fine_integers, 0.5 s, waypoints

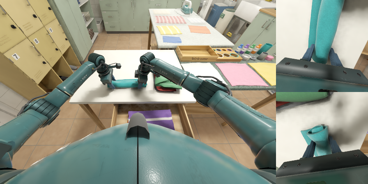R 567 -9 839, 14 19 -97, -99 -2 -14, 45. L 565 162 842, 16 -19 -97, -99 -2 -16, 49. Base. Head 0 52. Camera 104 0 1334, 62 0 -78, 0 -100 0
56728,-890,83935,-20910,20241,453,4515,56527,16188,84186,21956,-21846,3861,4860,0,0,0,-13,9009

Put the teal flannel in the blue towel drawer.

56260,-870,83883,-20670,19868,-91,3515,55937,16104,84218,22132,-22126,4418,3313,-2,2,-1,-15,9007
